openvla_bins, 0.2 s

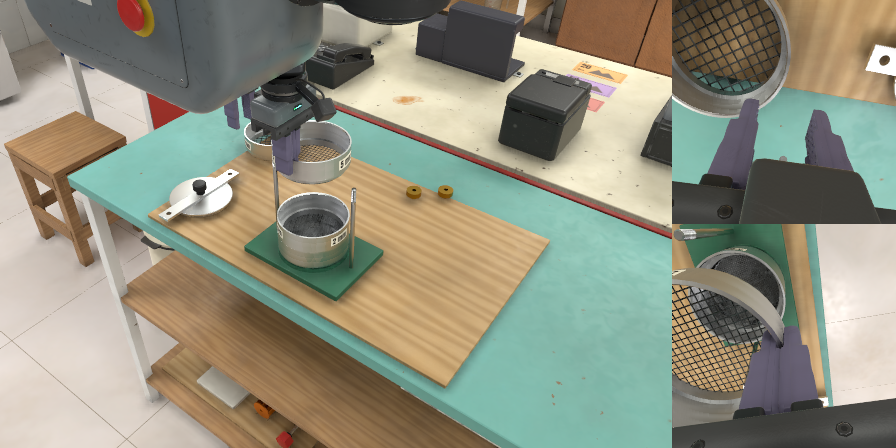R -76 -94 956, -1 77 64, -60 51 -62, 4. L -206 -231 1337, -1 77 64, -60 51 -62, 39. Base. Camera 791, 1 -77 -64

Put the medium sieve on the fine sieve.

128 135 134 128 128 128 1 132 133 130 128 128 128 106 128 128 128
